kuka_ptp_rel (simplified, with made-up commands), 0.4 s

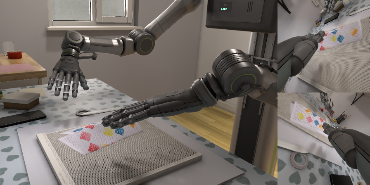R joints 46 9 53 57 -74 -78, 789 -96 806, 20 19 -96, 18 96 23, 34, tips 66 124 88, 32 171 115, 5 179 126, -21 172 116, -47 146 101. L joints 17 27 97 52 -69 -32, 664 311 813, 19 -11 -98, -74 64 -22, 35, tips 66 -124 89, 32 -171 115, 5 -182 122, -21 -173 116, -48 -147 101. Torso joints 738. Camera 928 765 1106, -42 -86 -30, -90 43 3

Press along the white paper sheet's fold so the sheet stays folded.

R: PTP_REL {A1 0.07, A2 0.02, A3 -0.21, A4 0.06, A5 0.06, A6 -0.10}
L: PTP_REL {A1 -3.01, A2 5.97, A3 5.04, A4 3.89, A5 1.05, A6 3.84}
